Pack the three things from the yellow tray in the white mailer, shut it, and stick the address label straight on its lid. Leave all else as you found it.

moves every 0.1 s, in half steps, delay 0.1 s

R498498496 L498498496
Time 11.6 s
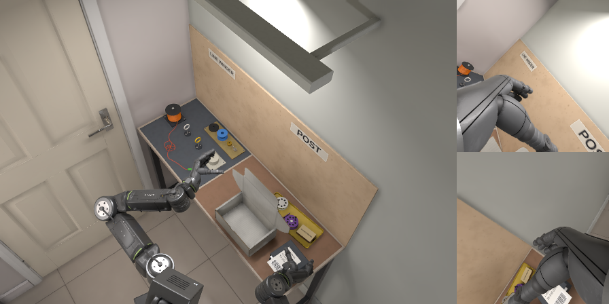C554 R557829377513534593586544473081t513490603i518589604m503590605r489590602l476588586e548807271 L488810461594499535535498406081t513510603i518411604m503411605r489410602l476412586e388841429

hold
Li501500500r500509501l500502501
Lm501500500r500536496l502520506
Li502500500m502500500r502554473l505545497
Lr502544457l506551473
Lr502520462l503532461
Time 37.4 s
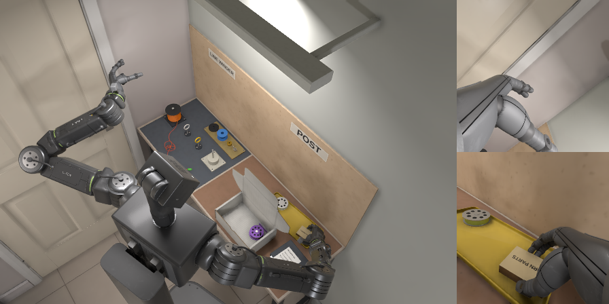C554 R583912436466588534557490582044t512509604i520566605m505564605r492533550l483533545e567822355 L413748518565499576576498435081t513511603i520411604m505411605r492466556l482467550e341779442

R500448486t501513499r500501498l500501499
R489420465496500502500
R475404443492502503500
R451400421487500505500
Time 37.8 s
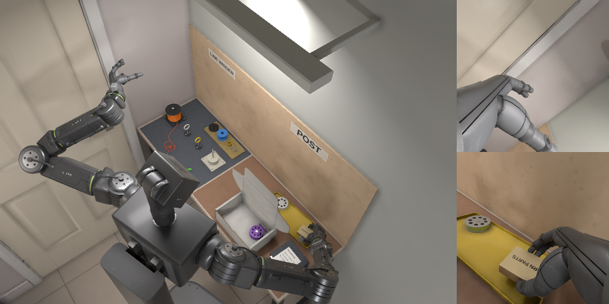C554 R582902432466588533557491582044t512510604i520566605m505564605r492534548l482534544e570814347 L413749519565499576576498435081t513511603i520411604m505411605r492466556l482467550e341779442

R431408407487500505500
R413424400487498507500t502513499i500494500r499501499l500501499
R397440402487496507500
R382456415487492507500
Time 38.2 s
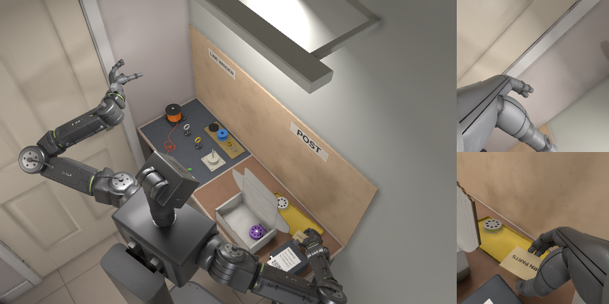C554 R571889417464589527557499582044t513510604i520567606m506565605r491535547l482534543e568804328 L413748518565499576576498435081t513511603i520411604m505411605r492466556l482467550e341780442

R368466435489490509500
R359476471493490507500
R356482506497490506500
R360490546
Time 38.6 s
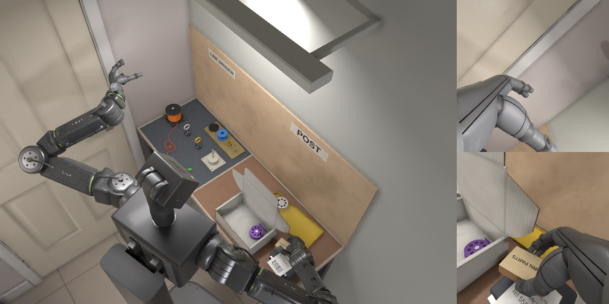C554 R550885410460589521553504585044t513510604i520567606m506565605r491535547l482535543e566802321 L413748518565499576576498435081t513511603i520411604m505411605r492466556l482467550e341779443

R372496574504494501500e506574558
R383508593508496500500
R391518603510498498500
R398534607511500497500
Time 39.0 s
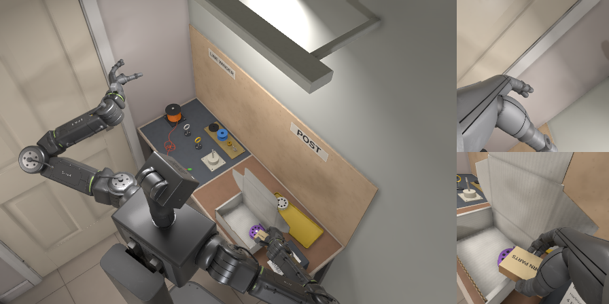C554 R531886423459589522551502586044t513510604i520567606m506565605r491535547l482535543e566815332 L413749518565499576576498435081t513511603i520411604m505411605r492466556l482467550e341780443

R404546607513502495500
R409564601514504494500e446620595
R416576594515506493500e433616588
R424592577513506493500e423606573
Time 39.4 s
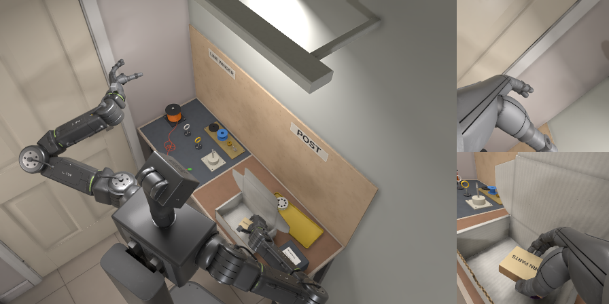C554 R518893438461588527552496586044t513510604i520567606m506565605r491535547l482535543e562830343 L413749519565499576576498435081t513511603i520411604m505411605r492466556l482467550e341780443

R436598558511506494500e421592554
R453588535
R471572516t500510499i500495499m499496499r500501500
R486546503t500503500i500498500m500499500
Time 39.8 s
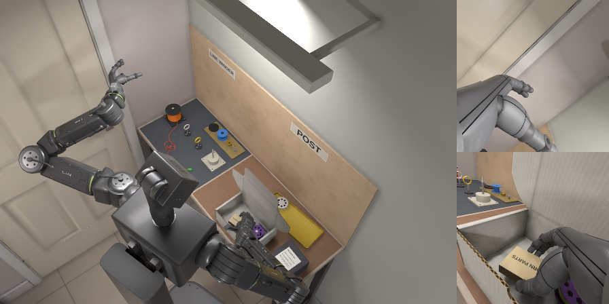C554 R508908448465587533554490584044t513510604i520567606m505565605r491535547l482535543e549846354 L413749519565499576576498435081t513511603i520411604m505411605r492466556l482467550e341780443

R493522499t500499500i500501500m500501500r500499500
R499504499t500499500i500501500m500501500r500499500
R500494497t500498500i500502500m500502500
Rt500498500i500503500m500502500
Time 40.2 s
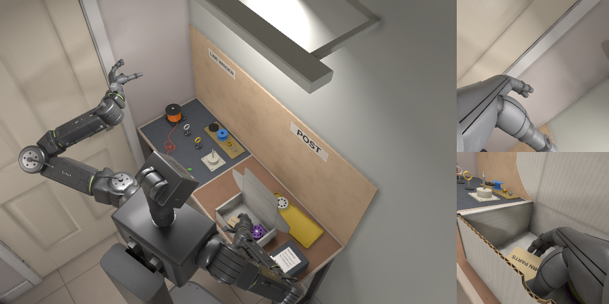C554 R507911449465587533554490584047t512508604i520568606m505566605r491535547l482535543e547848354 L413749518565499576576498435081t513511603i520411604m505411605r492466556l482467550e341780443

Rt500495500i500505500m500507500r500500501l500500501
Rt500497500l501498502
Rt500499500r500499505l500499504
Rr500499504l500499503
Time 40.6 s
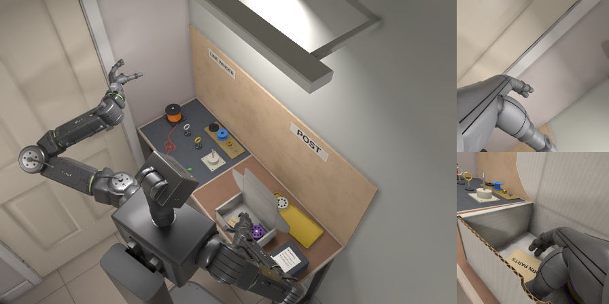C554 R507910448465587533554490584057t512504604i520573606m505573605r492534549l482533545e547848354 L413749519565499576576498435081t513511603i520411604m505411605r492466556l482467550e341780443

hold
Rr500500502l500500501
Rl500500501
Rr500500502
R501500496r500500502l501500501
Rl501500501
Rr500500502l500500501
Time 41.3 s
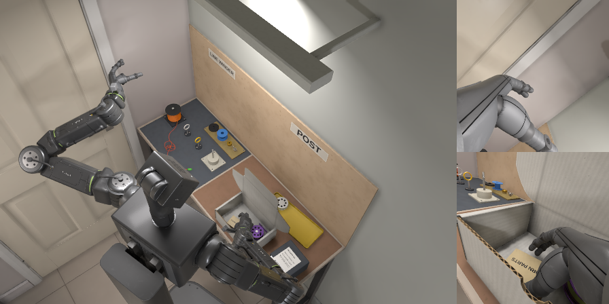C554 R508910448465587533554490584056t512505604i520573606m505573605r492534554l482533548e547848354 L413749519565499576576498435081t513511603i520411604m505411605r492466556l482467550e341780443

Rl500500501
Rl500500501
hold
Rl500500501
R504486498
R508462500
R518434495501494496500
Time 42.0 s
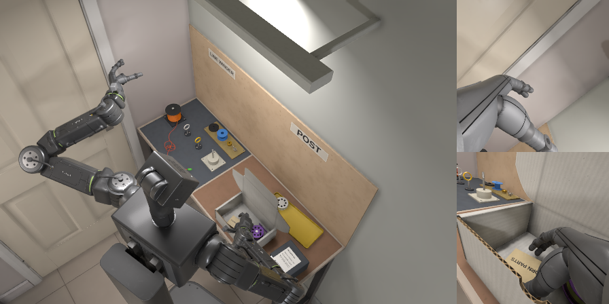C554 R508909448465588533554490584056t512505604i520573606m505573605r492534556l482533550e548847354 L413749519565499576576498435081t513511603i520411604m505411605r492466556l482467550e341780443

R528410488507484490500e556446484
R542396471512472484500e571424466
R551390452518460478500e576404446
R559390435519452474500t500495500i500506500m500506500
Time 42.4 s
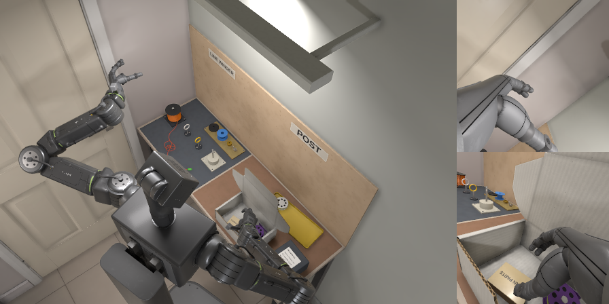C554 R513896446467588534546484587056t512505604i520573606m505573605r492534556l482533550e554841352 L413749519565499576576498435081t513511603i520411604m505411605r492466556l482467550e341780443

R566392425521450473500t500489500i500512500m500512500
R570394420522450471500t500489500i499510500m500511500
R574398419522450471500i499506500
R582402423523452470500
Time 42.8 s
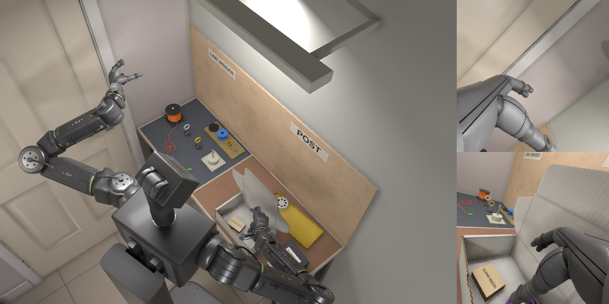C554 R523880436472589535519469593079t512494604i520585606m505584606r492534556l482533550e565823340 L413748518565499576576498435081t513511603i520411604m505411605r492466556l482467550e341780442

R589406427523452470500
R599414437523452467500
R609420449525452465500
R614436473522452463500
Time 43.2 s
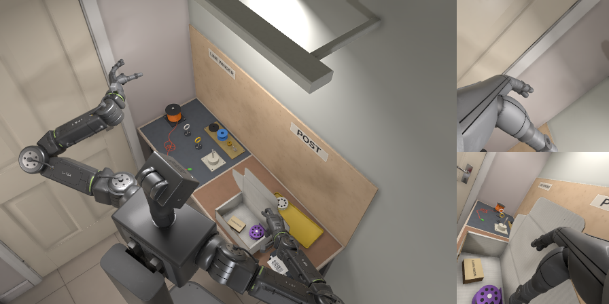C554 R537866425477589539488457590079t512493604i519584606m505585605r492534556l482533550e568804326 L413748518565499576576498435081t513511603i520411604m505411605r492466556l482467550e341780443

R616454503520450461500
R607484538515452459500
R590514574506454459500
R568542600499460460500
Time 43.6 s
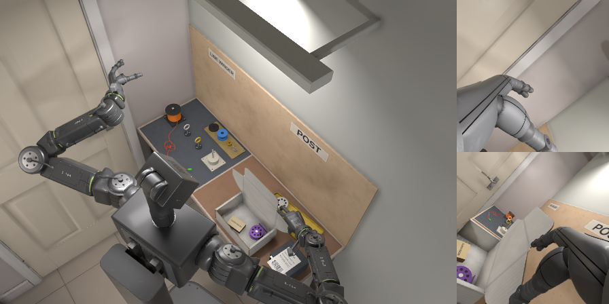C554 R556860428486589544453455576079t512493604i519584606m505585605r492534556l482533550e569798327 L413748518565499576576498435081t513511603i520411604m505411605r492466556l482467550e341780443

R545560615495466462500
R524572620491470463500
R510580620489474465500
R496584618488478464500
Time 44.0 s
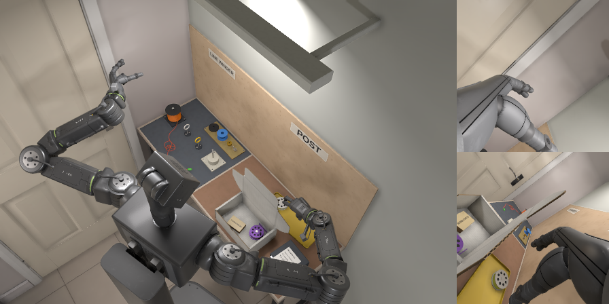C554 R563869444494592540434467568079t512493604i519584606m505585605r492534556l482533550e573803343 L414749519565499576576498435081t513511603i520411604m505411605r492466556l482467550e341780443

R489590613486482462500
R481594609485484461500
R474600602483486459500
R471594591485490461500
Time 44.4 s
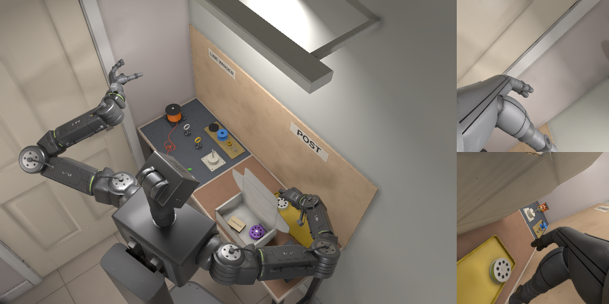C554 R562883461508594533423485562079t512493604i519584606m505585605r492534556l482533550e572809367 L413749518565499576576498435081t513511603i520411604m505411605r492466556l482467550e341780442

R472580573488492466500
R477556550492494473500
R485532527
hold
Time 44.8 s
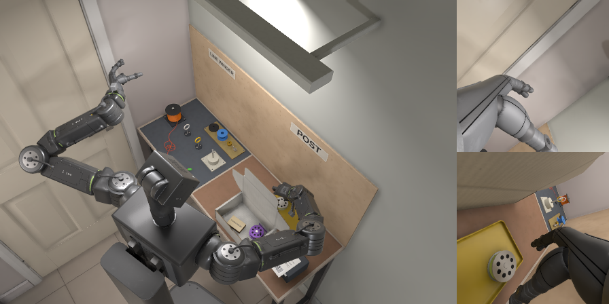C554 R558896473524593527419504558079t512493604i519584606m505585605r492534556l482533550e564812388 L413749519565499576576498435081t513511603i520411604m505411605r492466556l482467550e341780442

hold
hold
R500500497
hold
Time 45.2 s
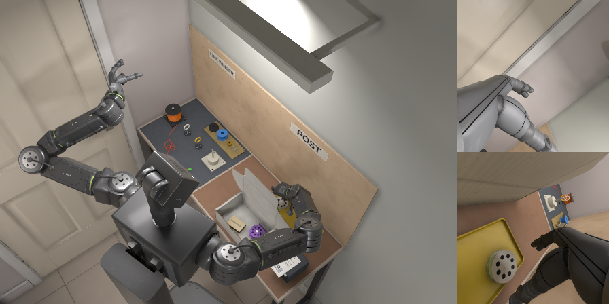C554 R558896473525593527419505558079t512493604i519584606m505585605r492534556l482533550e563812389 L413749518565499576576498435081t513511603i520411604m505411605r492466556l482467550e341780442

R500510497
R498530496
R497552497t500506500i500499499m500496500
R499568499
R499570499i501500499m500495500
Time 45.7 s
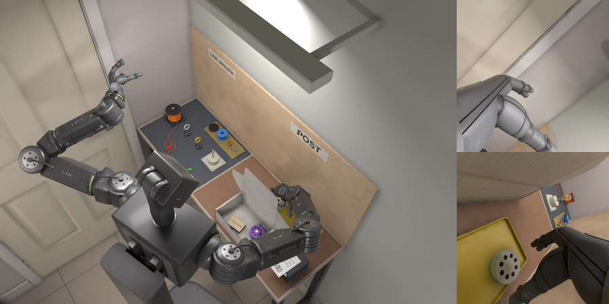C554 R558901473525593527419505558074t512496605i519582607m505584605r492534556l482533550e560818390 L413749518565499576576498435081t513511603i520411604m505411605r492466556l482467550e341780442

R499562499t500502500i501502499
R497544497i501503498m500498500
R500526497500502500500i500504498
Rt500506501i500505499m500498500r500500499
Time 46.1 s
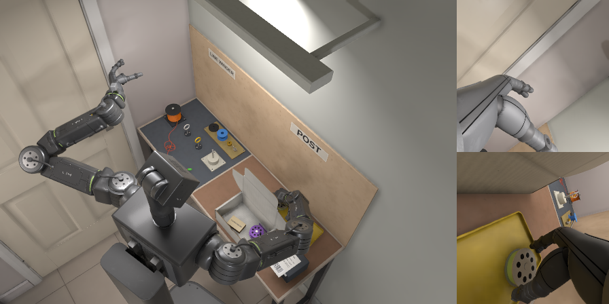C554 R558910474525593527419505558068t512499604i520579607m505580605r492534556l482533550e556824392 L413749519565499576576498435081t513511603i520411604m505411605r492466556l482467550e341780442

Rt500501500i500506498m500499500
Rt500503500i500502499m500495500
R500498497t500502500i500500499m500495500
Rt500503500i500501499m500495500
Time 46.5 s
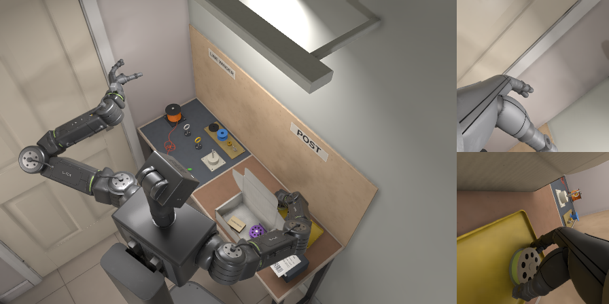C554 R558912474525593526419505558064t513502605i520581607m505577605r492534555l482533550e555825392 L413749518565499576576498435081t513511603i520411604m505411605r492466556l482467550e341780442

Rt500503500m500495500r500500501
Rm500495500
Rt500501500i500507498m500499500
Rt500509500i500503499m500496499r500500498l501500499
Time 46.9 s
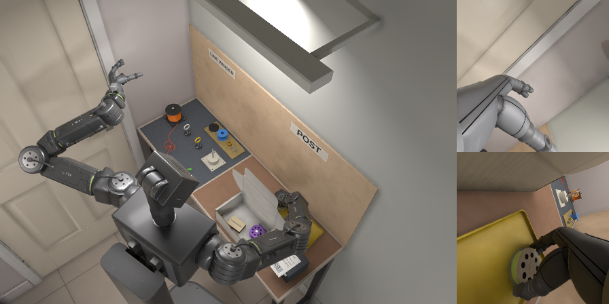C554 R558912474525593526419505558060t513503605i519579607m505573606r492533556l482533550e555825392 L413749519565499576576498435081t513511603i520411604m505411605r492466556l482467550e341780442

Rt500516499i500499500m500493498l501500498
Rt500518499i500496501m500491499r500500497
Ri500497500m500488498l501500498
Rt500516498i500498500m500487498r500500498l500500498
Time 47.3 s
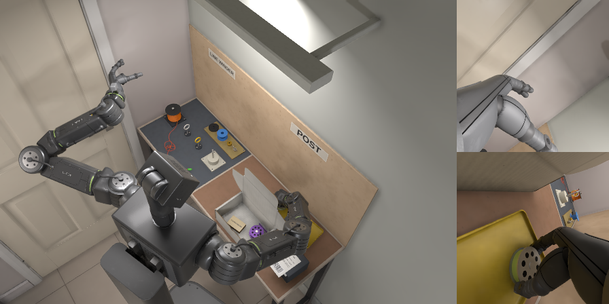C554 R558912474525593526419505558056t513508605i519577608m505575605r492533553l482533548e555825392 L413749519565499576576498435081t513511603i520411604m505411605r492466556l482467550e341780442

Rm500486498r500500498
Rt500516498r500500498l500500498
hold
Rm500485498r500500498l500501498
R500484494
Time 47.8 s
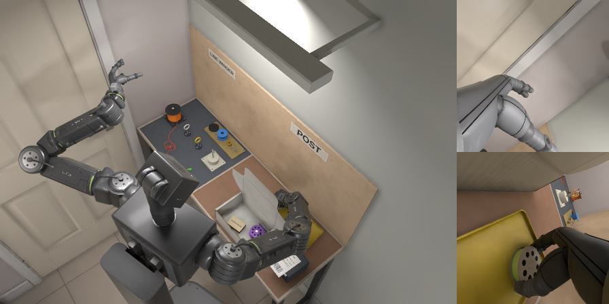C554 R558912474525593526419505558055t513508605i519577607m505575605r492533550l482533545e555825392 L413749519565499576576498435081t513511603i520411604m505411605r492466556l482467550e341780442

R498460490
R511438469r500501498l500501498
R531430438501498501500
R550432404
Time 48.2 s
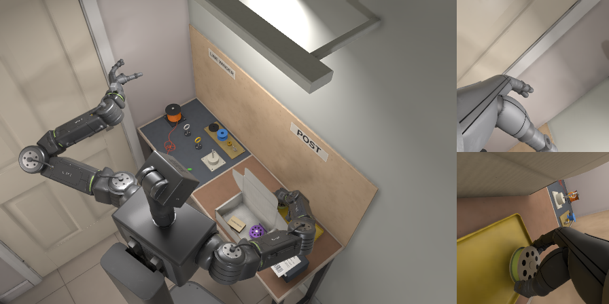C554 R559906472525593526419505558055t513508605i519577607m505575605r492534548l482535544e559821390 L413749519565499576576498435081t513511603i520411604m505411605r492466556l482467550e341780442

R561440381
R560448367501500501500t499515499r500501499
R557456359503502503500
R549462353504504501500
